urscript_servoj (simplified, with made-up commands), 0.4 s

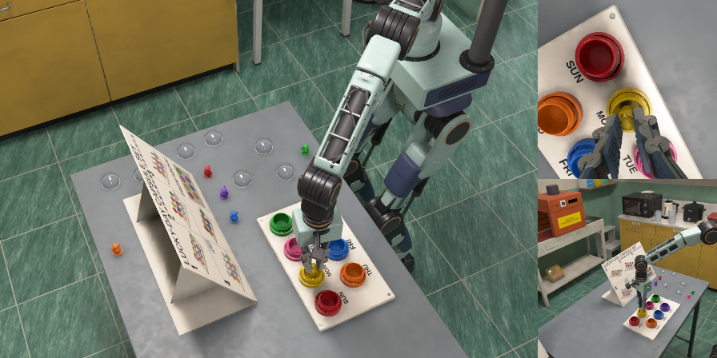R joints -43 62 -8 59 9 60 -42, 532 413 880, -1 0 -100, 98 -22 -1, 16. Torso joints 399. Base. Camera 955 1077 2160, -26 -57 -78, -90 43 0
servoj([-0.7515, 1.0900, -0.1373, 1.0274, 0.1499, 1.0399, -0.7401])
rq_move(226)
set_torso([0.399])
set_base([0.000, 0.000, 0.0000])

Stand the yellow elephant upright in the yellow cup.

servoj([-0.7495, 1.1175, -0.1329, 1.0261, 0.1496, 1.0113, -0.7394])
rq_move(238)
set_base([0.000, 0.000, 0.0001])
